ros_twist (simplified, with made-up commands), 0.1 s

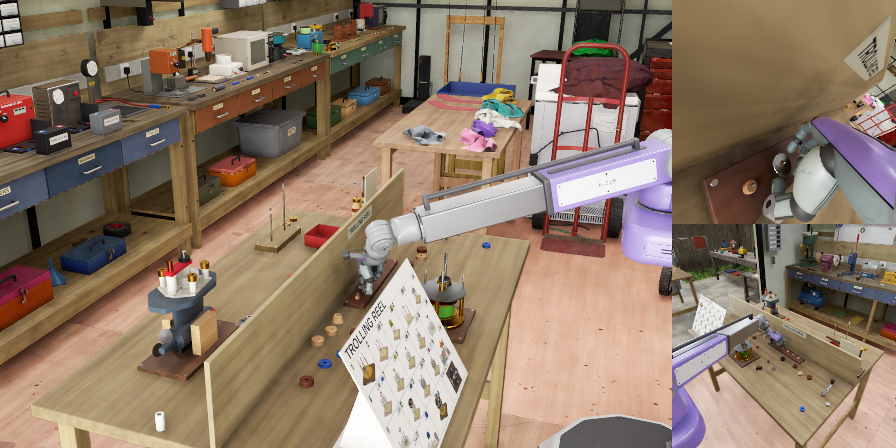R 789 263 18, 0 0 -100, 50 -87 0, 20, tips 17 21 105, 17 75 105, 6 37 86, -8 31 78, -18 32 70. Base. Camera 218 1976 907, 33 -87 -36, -93 -36 0

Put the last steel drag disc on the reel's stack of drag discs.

twist: {linear: {x: 0.000, y: 0.000, z: 0.000}, angular: {x: 0.00, y: 0.00, z: 0.00}}
gripper: {position: 0.017}
thumb: {thumb_x: 0.000, thumb_y: 0.034, thumb_z: -0.010}
index: {index_x: 0.001, index_y: -0.029, index_z: 0.001}
middle: {middle_x: 0.000, middle_y: 0.000, middle_z: 0.000}
ring: {ring_x: 0.000, ring_y: 0.000, ring_z: 0.000}
little: {little_x: 0.000, little_y: 0.000, little_z: 0.000}
cmd_vel: {linear: {x: 0.000, y: 0.000}, angular: {z: 0.00}}
